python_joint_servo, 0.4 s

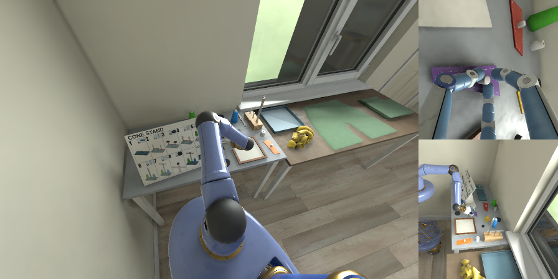R joints -155 -77 136 99 124 81 -83, 488 -359 27, 79 10 -61, 40 -83 39, 14, tips 0 -15 146, 11 7 146, -15 9 146. Torso joints 552. Base. Camera 1 103 823, 52 -40 -76, -62 -79 0
arm.servo_j([-2.704, -1.343, 2.377, 1.735, 2.163, 1.414, -1.454])
arm.gripper.move(0.014)
arm.move_thumb(0.000, -0.015, 0.146)
arm.move_index(0.011, 0.007, 0.146)
arm.move_middle(-0.015, 0.009, 0.146)
torso.move(0.552)
base.move(0.000, 0.000, 0.000)

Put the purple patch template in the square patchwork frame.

arm.gripper.move(0.000)
arm.move_thumb(0.000, -0.008, 0.144)
arm.move_index(0.004, 0.003, 0.142)
arm.move_middle(-0.007, 0.003, 0.143)
